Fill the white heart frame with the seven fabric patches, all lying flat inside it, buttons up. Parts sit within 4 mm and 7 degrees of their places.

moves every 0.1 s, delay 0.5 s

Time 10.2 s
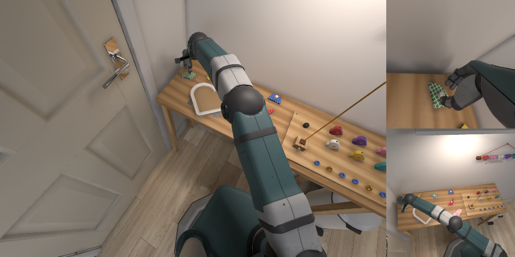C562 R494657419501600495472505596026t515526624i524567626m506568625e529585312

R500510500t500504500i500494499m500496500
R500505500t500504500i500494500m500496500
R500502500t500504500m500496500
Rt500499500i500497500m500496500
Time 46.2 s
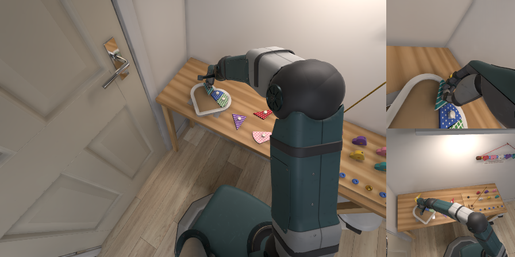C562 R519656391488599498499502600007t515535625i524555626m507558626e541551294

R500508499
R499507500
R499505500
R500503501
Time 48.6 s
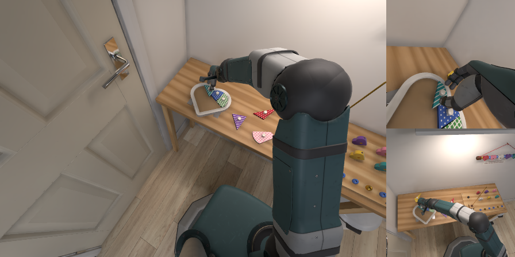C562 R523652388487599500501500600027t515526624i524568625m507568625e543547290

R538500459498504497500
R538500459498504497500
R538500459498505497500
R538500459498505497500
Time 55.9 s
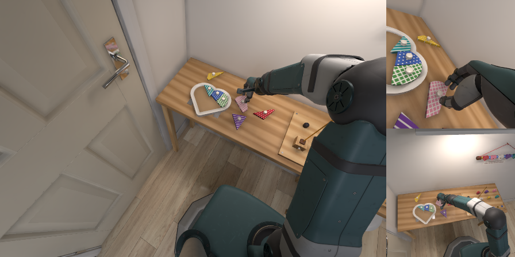C562 R559657375499600500509500600027t515526624i524568625m506568625e556541284

R495514500t500505500i500495500m500495500
R498513499t500505500i500494500m500495500
R500508500t500504500i500495500m500495500
Rt500505500i500494500m500495500
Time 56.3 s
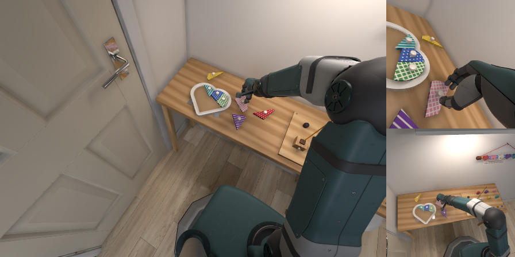C562 R559658375500600500508500600025t515527624i524567625m506567625e556542285

Rt500505500i499494500m500495500
Rt499500500i499494500m500499500
Rt500502499i500498499m500499499
R500498499t500506498i499498499m500497499
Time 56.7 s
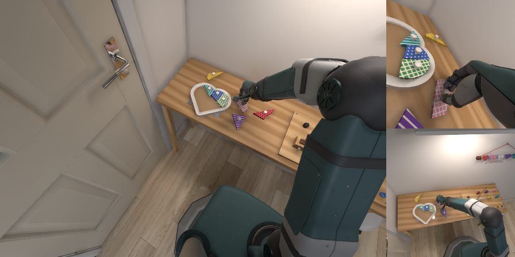C562 R557663375500600500507500600011t515533625i524559626m506560625e555544287

R499485500
R495471501500499500500
R482466505500496500500
R467471508499492499500
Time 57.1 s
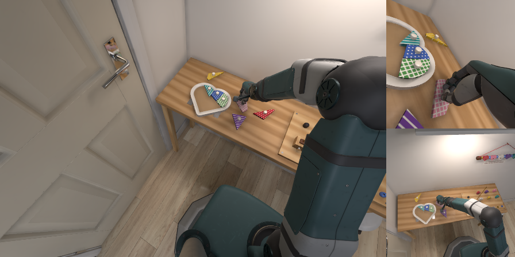C562 R557663375500600500507500600008t515533625i524555626m506558626e555544287

R453482512499489499500
R445493513500488499500
R441500514500488499500
R441501515500488499500
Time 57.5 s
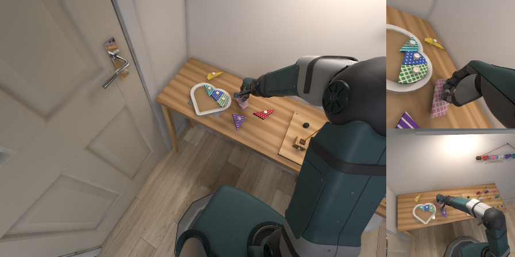C562 R555653375500600500505500600007t515535625i524556626m506558626e554540283

R442502514501488499500
R445505512501489500500
R458514509500493500500
R474521505500496500500
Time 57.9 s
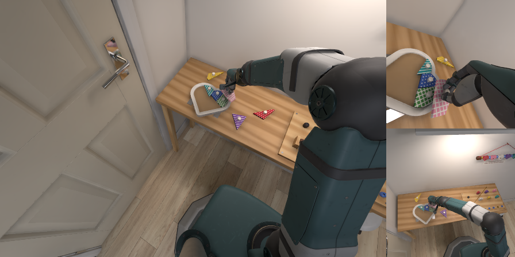C562 R534649381502600500488501599007t515535625i524556626m506558626e547541284

R488516502
R495506500501499500500
hold
hold
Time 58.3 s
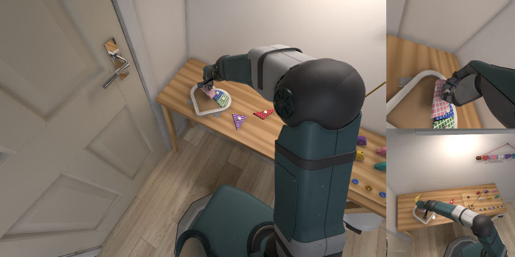C562 R514652386503600500474501596007t515535625i524556626m506558626e539547290

R500504500503499500500
R500507500505498500500
R500509499504498500500
R500508500
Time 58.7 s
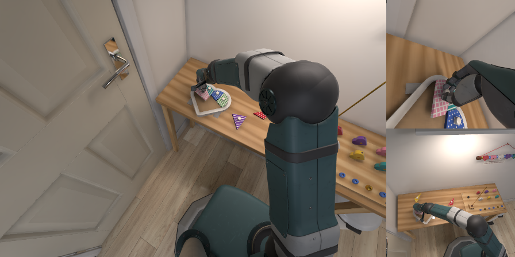C562 R510656387503600501472500596007t515535625i524556626m506558626e537549292

R500507501
R500504503
R500501504
R500500505
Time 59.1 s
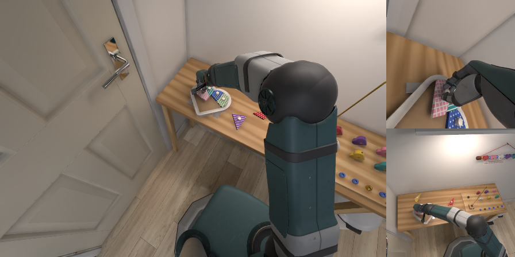C562 R510658387503600505470496595007t515535625i524556626m506558626e537550292

hold
hold
hold
R500500501t500503499i500499499m500498499
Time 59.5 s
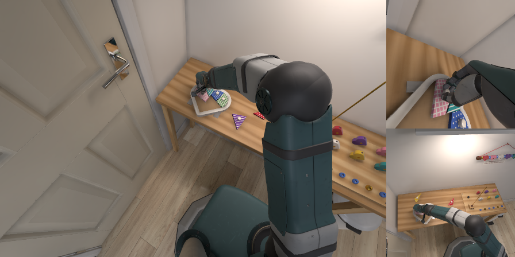C562 R510660388503600506470496595007t515535625i524556626m506558626e537551294

R500499501t500499500i500499500m500499500
Rt500498500i500502500m500502500
Rt500496500i500505500m500505500
Rt500491500i501512500m500512500
R501498499500500500500i500511500m500509500
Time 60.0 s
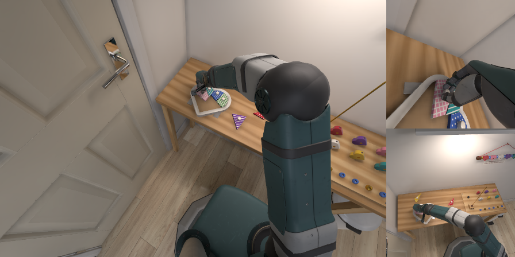C562 R510660389503600506470496595007t515534625i524555626m506557626e537552294

R505486498500501500500t500496500
R512473495500502500500
R527474489499505501500t500501500
R542484483498508501500m500499500
R551493480497510501500i500499500
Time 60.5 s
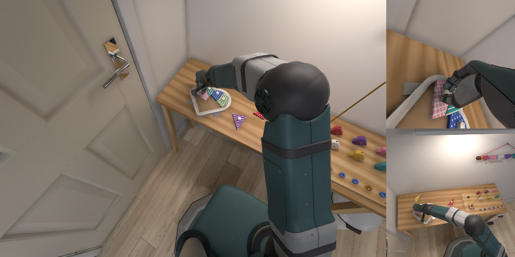C562 R510660389503600506470496595022t515527625i524563626m506566626e537551294

R554497479497511501500
R556500478497511500500
R556501478498512500500
R557500478498512501500
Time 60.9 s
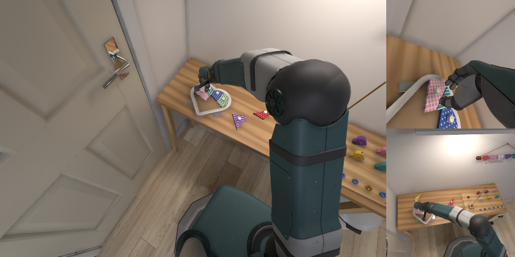C562 R518651386503600505475496597028t515525625i524568626m506568626e542544287

R557500479497513501500
R557500479497513501500
R557500478498513501500
R556501478498513501500
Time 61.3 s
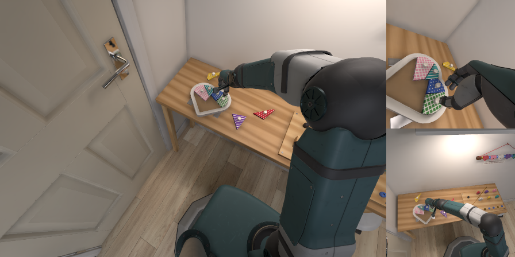C562 R539650376503600501490499600026t515526625i524567626m506567626e550539281

R553505480498512501500
R540515485498509500500
R526521490499506500500
R513517495
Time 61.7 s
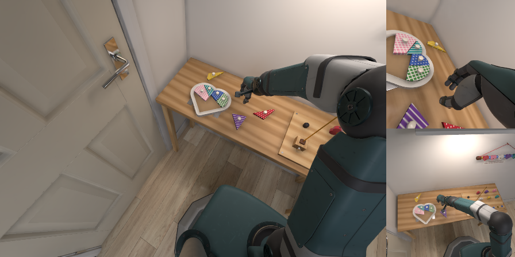C562 R561650367500600498509502600026t515526625i524567626m506567626e557536276

hold
hold
hold
hold
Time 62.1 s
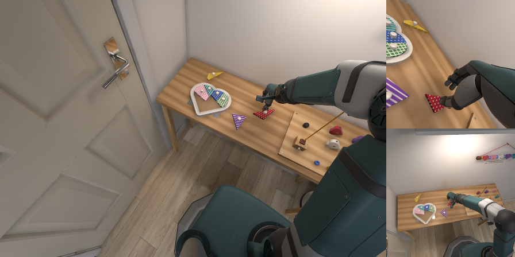C562 R578654360499600495524505597026t515526625i524567626m506567626e562536276

hold
R501507500t500507500i500494500m500494500
R501514500
R500515500t500506499i500494499m500493499
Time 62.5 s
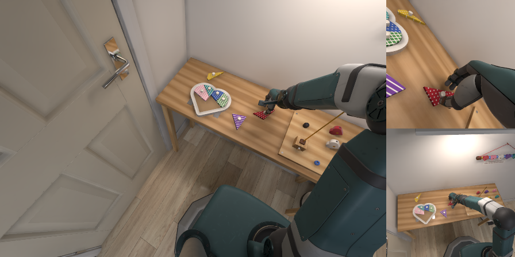C562 R581657359499600495525505597026t515526625i524567626m506567626e563537277

R500510500t500506499i500494499m500493499
R500505500t500505500i500495500m500494500
Ri500496500m500495500
Rt500498500i500496500m500501500
Ri500495500
